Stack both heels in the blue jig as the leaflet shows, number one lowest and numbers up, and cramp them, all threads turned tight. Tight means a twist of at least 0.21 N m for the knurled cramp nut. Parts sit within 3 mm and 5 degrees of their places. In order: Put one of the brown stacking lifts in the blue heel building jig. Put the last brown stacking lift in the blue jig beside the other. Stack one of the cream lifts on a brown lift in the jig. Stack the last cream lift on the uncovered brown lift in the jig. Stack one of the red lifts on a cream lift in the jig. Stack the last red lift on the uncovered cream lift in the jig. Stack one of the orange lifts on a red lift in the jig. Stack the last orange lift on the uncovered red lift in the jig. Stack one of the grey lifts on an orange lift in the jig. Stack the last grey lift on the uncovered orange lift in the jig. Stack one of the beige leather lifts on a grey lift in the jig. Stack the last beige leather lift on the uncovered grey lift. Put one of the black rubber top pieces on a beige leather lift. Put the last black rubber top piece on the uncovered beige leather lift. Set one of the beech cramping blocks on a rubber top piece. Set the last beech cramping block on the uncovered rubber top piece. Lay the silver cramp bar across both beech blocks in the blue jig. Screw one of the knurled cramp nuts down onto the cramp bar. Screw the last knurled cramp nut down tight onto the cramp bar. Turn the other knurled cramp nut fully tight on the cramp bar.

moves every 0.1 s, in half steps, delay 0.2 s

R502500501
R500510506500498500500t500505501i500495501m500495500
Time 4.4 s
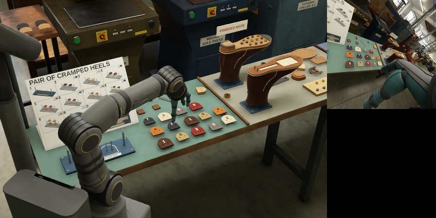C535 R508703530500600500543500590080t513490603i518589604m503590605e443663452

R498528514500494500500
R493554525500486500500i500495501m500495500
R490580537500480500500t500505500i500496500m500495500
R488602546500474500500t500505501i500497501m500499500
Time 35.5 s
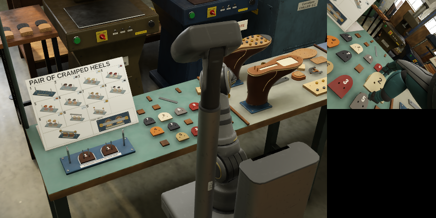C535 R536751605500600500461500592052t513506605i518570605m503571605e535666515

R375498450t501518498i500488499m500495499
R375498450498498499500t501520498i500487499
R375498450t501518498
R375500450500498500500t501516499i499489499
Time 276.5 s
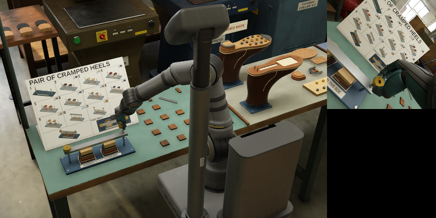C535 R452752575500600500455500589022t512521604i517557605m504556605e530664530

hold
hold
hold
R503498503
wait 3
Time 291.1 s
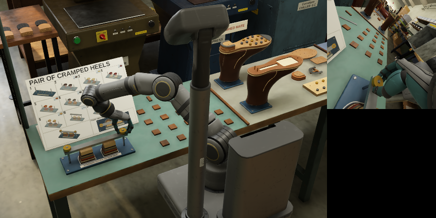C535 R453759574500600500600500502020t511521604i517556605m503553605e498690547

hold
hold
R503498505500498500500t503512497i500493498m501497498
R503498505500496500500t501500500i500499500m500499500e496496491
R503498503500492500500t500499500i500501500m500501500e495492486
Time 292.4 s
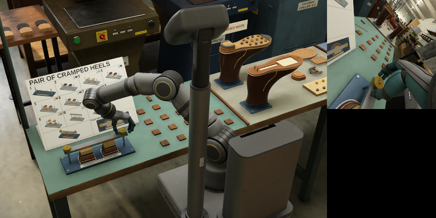C535 R453759575500600500587500549039t512513605i517564605m503564605e501682540

R504498501500374500500t500501500
R504498501500376500500m501500500
R502498501500376500500
R502498501499376502500
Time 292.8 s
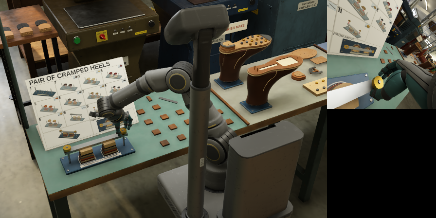C535 R453759575500600500528500596039t512513605i517565605m503565605e513671534

R502498501499382502500
R502498501499418502500
hold
hold
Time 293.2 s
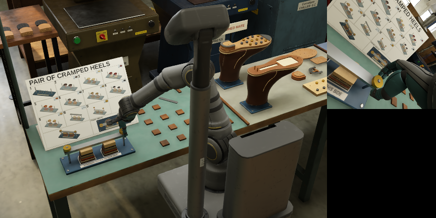C535 R453759575500600500459500591038t512514605i517565605m504565605e525665529

hold
R501500502500500500500
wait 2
R501500502500502500500t500503500i500497500m500497500
R499500502500504500500t500505500i500495500m500495500
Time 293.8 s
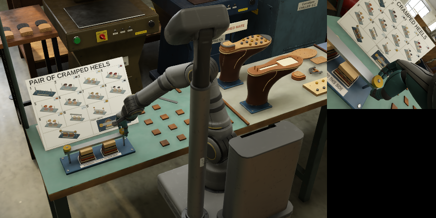C535 R453759575500600500455500589038t512514605i517565605m504565605e525665529

R499500502500506500500t500505500
Rt500505500i500495500m500495500
R502500501499506502500t500505500i500495500m500495500
R502498501500508500500t500505500i500495500m500495500
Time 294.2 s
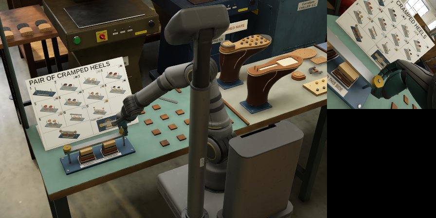C535 R453759575500600500457500590029t513518605i517560605m504560605e525665529

R502498501500518500500t500500499i501500500m500495500
R501500502500530500500t500499500m500495500
R502500501500552500500t500503500i500497500m499500500
R502500501500570500500t501511498i499492498m500498499e465518524
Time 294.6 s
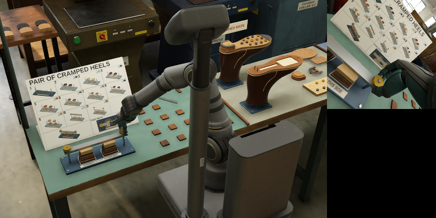C535 R453759575500600500466500594025t512519604i518559606m504555606e524665529

R500500500500582500500t502518495i499488497m500496498
R500500500500586500500t503523492i499485495m500494497
R500498500500586500500
R499498502500586500500i499485495m500494498
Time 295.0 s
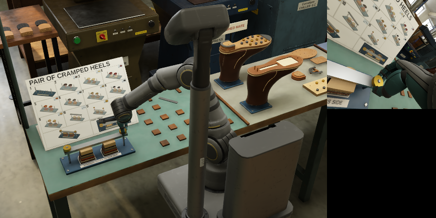C535 R453759575500600500512500599020t511522604i518556605m503554605e517669533

R501498502500588500500t505522493
R501498502500588500500
R501498502500588500500
R501498502500586500500
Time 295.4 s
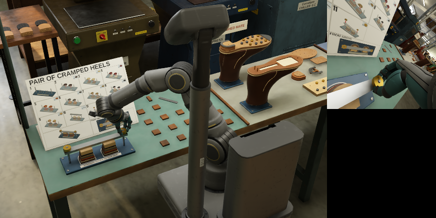C535 R453759575500600500562500579020t511522604i518556605m503553605e507676537

R501498502500586500500
R501498504500586500500
R501498504500588500500
R501498504500582500500
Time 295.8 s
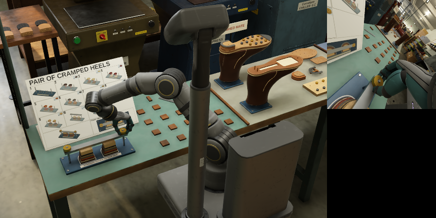C535 R453759574500600500593500536020t511522604i518556605m503553605e500684541

R501498504500558500500
hold
Rt507522492
hold
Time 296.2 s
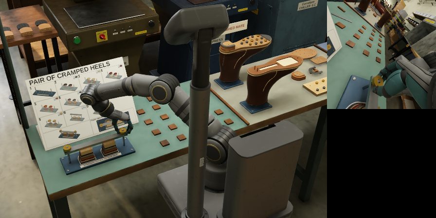C535 R453759574500600500600500499020t510522604i518556605m503553605e496690544

hold
hold
R503498505500498500500t503512497i500492498m500497499
R503498505500496500500t499500500i500499500m500500501
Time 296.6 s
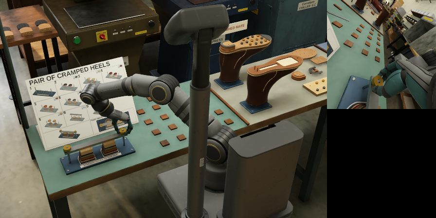C535 R453759574500600500600500498020t511522604i518556605m503553605e496690544

R503498505499492502500t500499500i500501500m500501500
R503498505499490502500t500499500i500502500m500502500
R501498502500486500500t501499500i500502500m500503500
R501498502500476500500t501498500i500503500m500503500
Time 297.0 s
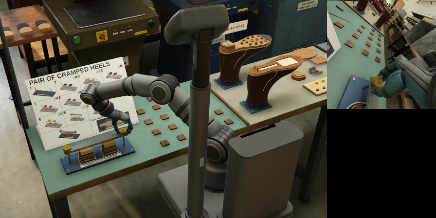C535 R453759575500600500600500502024t510519604i518558605m503555605e496690544

R501500502500444500500t502493500i500508500m500509500
R502500501499408502500i500506500
R502498501499384502500t501496500
R502498501500376500500t501498500m501503500
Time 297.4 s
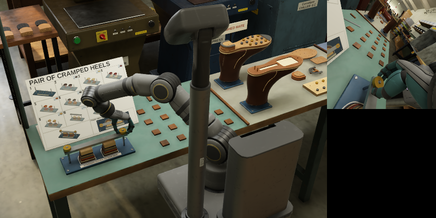C535 R453759575500600500595500532035t512515605i518564606m503562605e499685541

R502498501500376500500
R502498501500376500500
R504498501500376500500
R504498501500374500500
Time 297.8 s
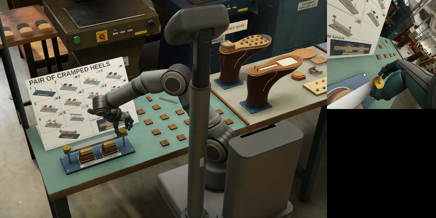C535 R453759575500600500546500589039t513513605i518565606m504565605e509673535

R502498501499376502500
R502498501499382502500
R502498501499418502500
hold
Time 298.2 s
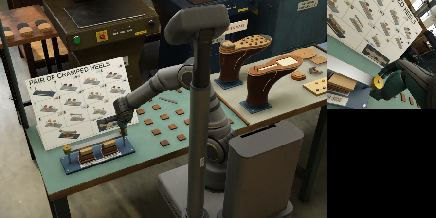C535 R453759575500600500471500596039t513513605i518565606m504565605e522665529

hold
hold
hold
R500500500500502500500t500506500i500494500m500495500
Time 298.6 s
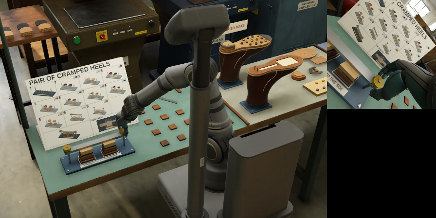C535 R453759575500600500455500589039t513513605i518565606m504565605e525665528

R498500499500504500500
R498498499500504500500i500494500m500495500
R498498499500506500500t500505500i500494500m500495500
R500498500500506500500t500504500i500494500m500495500
R500500500500508500500t500504500i500499500m500495500
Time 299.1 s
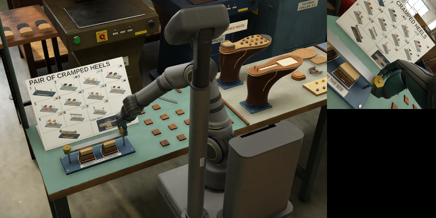C535 R453759575500600500457500590027t513519605i518559606m504559605e524665528

R502500501500516500500t499500500
R502500501500530500500t500508498i499492498m500497499
R502500501500552500500t501515495i499486496m500495497
R502500501500572500500t502517495i499486496m500494497e465518522
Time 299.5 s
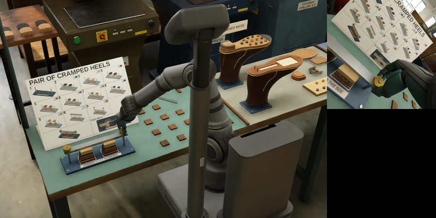C535 R453759575500600500466500594024t512521605i518558606m504557606e523665529

R502500501500582500500t502518495i499486496
R502498501500586500500t503519494i499485495m500493497
R502498501500586500500t503520494i499484495
R502498499500588500500
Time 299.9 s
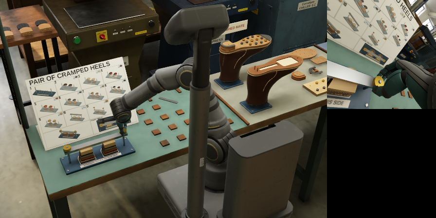C535 R452759575500600500512500599022t512522604i518556606m504557605e516669533

R502498499500588500500m500493498
R502498499500586500500
R502498499500586500500
R502498499500586500500
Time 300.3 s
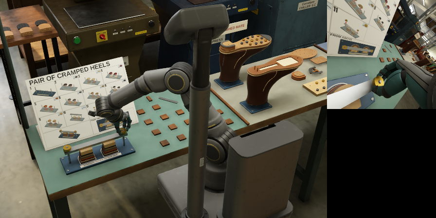C535 R453759575500600500562500579021t512522604i519556606m503557605e507676536

R502498499500586500500
R501498498498586499500
R501498498498586499500
R501498498500582500500
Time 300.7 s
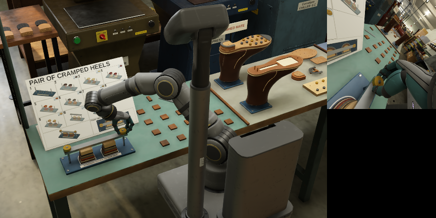C535 R453759575500600500593500536021t512522604i519556606m503557605e499684540

R501498498500558500500
Rt505520493
hold
hold
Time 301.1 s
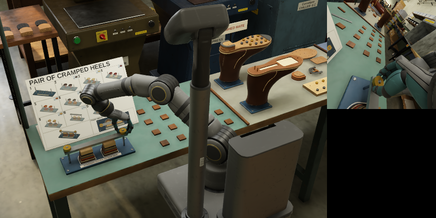C535 R453759575501600500600499498021t511522604i520556606m503556605e495690543

R501498498499498502500t504515496i498488496m500494498
R501498498499494502500t501505499i499496499m500498499
R501498498499492502500t500499500i500501500m500501500
R501498498500490500500t500499500i500501500m500502500
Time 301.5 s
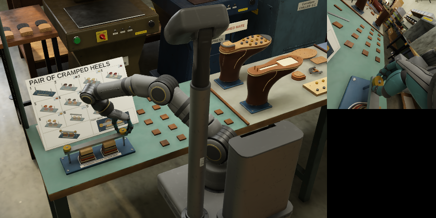C535 R453759575500600500600500499022t512522604i520557606m503556605e496690543

R501498498500486500500t500498500i500501500m500502500
R500500500500474500500t499498500i500502500m500503500
R502500501499442502500t499495500i500506500m500506500e520468489
R501498502499408502500t500493500i499508499m500506500
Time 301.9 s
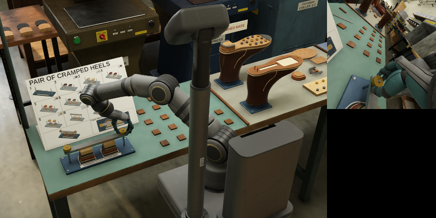C535 R453759574501600500600499508027t512520604i520560606m503559605e496689542

R503498503499386502500t501495500i498506499
R504498501500376500500t501497500i498502499
R502498501500374500500i499499500
R502496501500374500500
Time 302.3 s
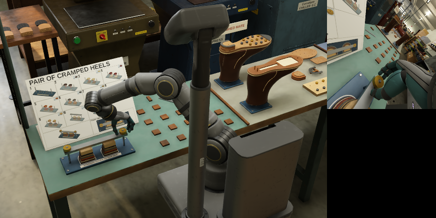C535 R453759575500600500576500565039t512514604i518566605m503565605e503679538

R502498501500376500500m501500500
R504498501500376500500
R502500501500376500500
R502498501500384500500
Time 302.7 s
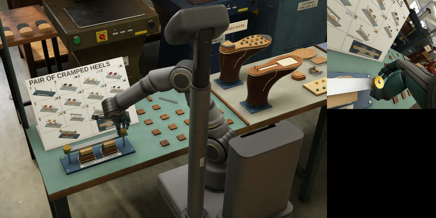C535 R453759575500600500508500600039t513514604i518565605m504565605e516669532

R502498501499420502500
R501498502499460502500
hold
hold
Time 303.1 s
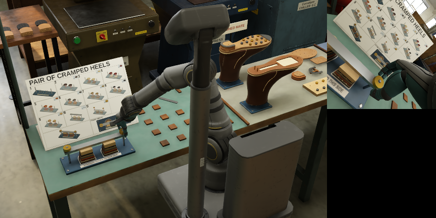C535 R453759574500600500455500590039t513514604i518565605m504565605e525665528

hold
Rt500503500i500497500m500497500
R503500505500504500500t500505500i500495500m500495500
R503500505500506500500m500495500
Rt500504500i500495500m500495500
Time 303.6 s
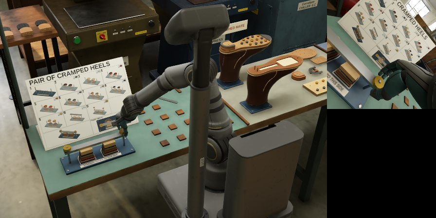C535 R453759575500600500455500589034t513515604i518563605m504562605e525665529

R501498502500506500500t500504500i500495500m500495500
R500498500500508500500t500504500i500495500m500495500
R500500500500518500500t500504500i500495500m500495500
R502500501500530500500t500499500i499500500m500495500
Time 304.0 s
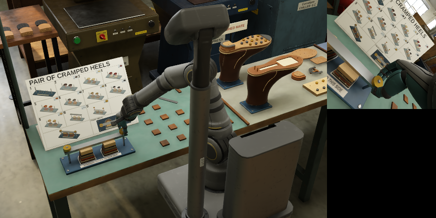C535 R453759575500600500459500591025t513519605i518558606m504556605e524665529

R502500501500552500500t501502500i499498500m500499500
R502500501500570500500t502510498i499493498m500497499
R500500500500582500500t503519495i499487496m500495497e456524526
R502500501500586500500t503521494i499486496m500493497
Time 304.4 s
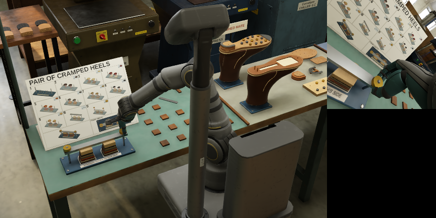C535 R453759575500600500486500599024t512519605i518557606m504555606e520666530

R502500501500588500500t504521493i499486495m500492496
R500498500500588500500t505522493i500486495
R500498500500586500500m500494498
R500498500500586500500t509521494
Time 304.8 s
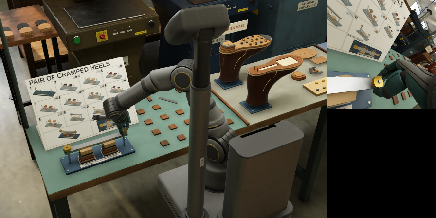C535 R453759575500600500538500592019t508522604i518555605m504553605e511672535

R500498500500586500500
R500498500500582500500
R499498502500558500500t512520494
hold
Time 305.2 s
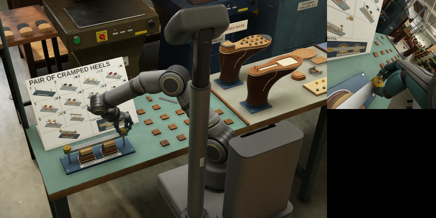C535 R453759575500600500580500561019t507523604i520555605m503554605e503679538

hold
Rt514520493
hold
hold
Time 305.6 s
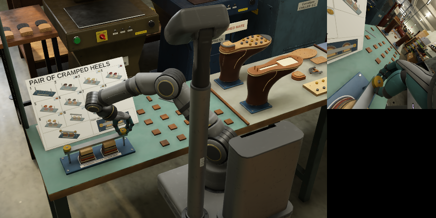C535 R453759575500600500587500550019t507523604i520555605m503554605e501682539

R499498502500498500500t511516496i498489497m500495498
R499498502500496500500t503505499i499496499m500498499
R501498502500494500500t499500500i500501500m500501500
R501498502499492502500t499499500m500501500
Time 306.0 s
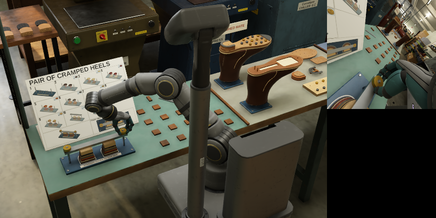C535 R453759575501600500586499551020t508522604i520556605m503554605e501682539

R501498502499486502500t500498500i500501500m500502500
R501500502500476500500t501498500i500502500m500502500
R501500502500448500500t502495500i500506500m500507500
R501498502500418500500t504492500i499508500m500509500
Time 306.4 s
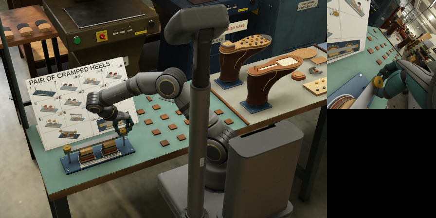C535 R453759575500600500581500558024t507520604i520558605m503556605e502680538

R502498501500396500500t504494500i499506500
R502498501500388500500t504497500i498503500
R502498501500388500500
R504498501500388500500
